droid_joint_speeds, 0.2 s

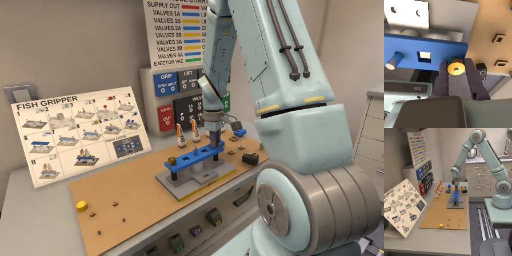R joints 21 26 -3 123 -7 36 -54, 436 -161 102, -1 0 -100, 33 -94 -1, 25. Torso joints 516. Base. Camera -29 252 410, 76 -53 -37, -59 -80 -6

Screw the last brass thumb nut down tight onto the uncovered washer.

[-0.63, 0.08, -0.75, -0.09, 0.56, 0.13, 1.65, 0.78, -0.003, 0.000, 0.000, 0.00]
